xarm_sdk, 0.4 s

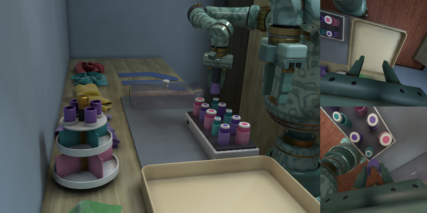R 349 -122 953, 0 -1 -100, 88 -48 0, 35. L 461 413 1100, 1 1 -100, 5 100 1, 53. Base. Camera 908 1020 1331, -26 -90 -36, -96 26 4
right.set_servo_cartesian([348.5, -122.1, 953.0, 180.0, 0.3, 61.6])
right.set_gripper_position(271)
left.set_servo_cartesian([461.5, 413.1, 1099.6, 179.6, 0.4, 177.2])
left.set_gripper_position(409)
base.move(0.0, 0.0, 0.0)

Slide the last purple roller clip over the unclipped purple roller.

right.set_servo_cartesian([353.4, -78.5, 962.9, 180.1, 0.0, 29.4])
right.set_gripper_position(186)
left.set_servo_cartesian([461.6, 413.2, 1099.6, 179.7, 0.4, 177.2])
base.move(0.1, 0.2, 0.0)
